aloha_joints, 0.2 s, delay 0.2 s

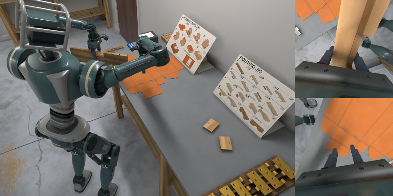R joints 112 53 -123 100 -80 74 128, 469 -292 148, 0 -1 -100, 100 6 0, 40. L joints 111 19 -115 90 -69 73 157, 481 63 179, 0 -1 -100, -100 -7 0, 58. Torso joints 415. Base. Camera -649 -747 1064, 66 26 -70, 35 -94 -2
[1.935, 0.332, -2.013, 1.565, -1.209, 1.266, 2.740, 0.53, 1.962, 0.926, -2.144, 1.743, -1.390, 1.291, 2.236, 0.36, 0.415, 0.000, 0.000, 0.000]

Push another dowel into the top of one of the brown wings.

[1.939, 0.335, -2.009, 1.569, -1.205, 1.268, 2.741, 0.16, 1.964, 0.930, -2.144, 1.749, -1.392, 1.291, 2.239, 0.36, 0.415, 0.013, 0.002, 0.017]
